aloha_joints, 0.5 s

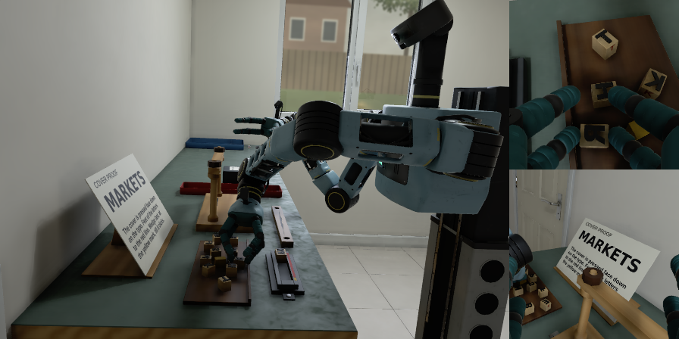R joints 10 18 38 127 -89 86 -135, 453 -281 283, 67 74 -7, 74 -65 19, 112, tips 19 -66 131, 19 66 131, -19 66 131, -19 -66 131. L joints 98 -1 -122 77 -94 103 65, 485 111 46, 13 71 -69, 98 -18 1, 20, tips 19 18 131, 19 -18 131, -19 -19 132, -19 19 131. Torso joints 647. Base. Camera 496 932 403, -4 -98 -19, -100 3 5
[1.705, -0.026, -2.121, 1.337, -1.647, 1.795, 1.129, 0.18, 0.019, 0.018, 0.131, 0.019, -0.018, 0.131, -0.019, -0.019, 0.132, -0.019, 0.019, 0.131, 0.168, 0.313, 0.669, 2.209, -1.547, 1.508, -2.364, 1.00, 0.019, -0.066, 0.131, 0.019, 0.066, 0.131, -0.019, 0.066, 0.131, -0.019, -0.066, 0.131, 0.647, 0.000, 0.000, 0.000]

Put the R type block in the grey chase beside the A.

[1.822, 0.029, -2.074, 1.460, -1.643, 1.823, 1.058, 0.16, 0.019, 0.017, 0.131, 0.019, -0.017, 0.131, -0.019, -0.018, 0.132, -0.019, 0.017, 0.131, 0.168, 0.313, 0.670, 2.210, -1.547, 1.508, -2.364, 1.00, 0.019, -0.066, 0.131, 0.019, 0.066, 0.131, -0.019, 0.066, 0.131, -0.019, -0.066, 0.131, 0.647, 0.000, 0.000, 0.000]
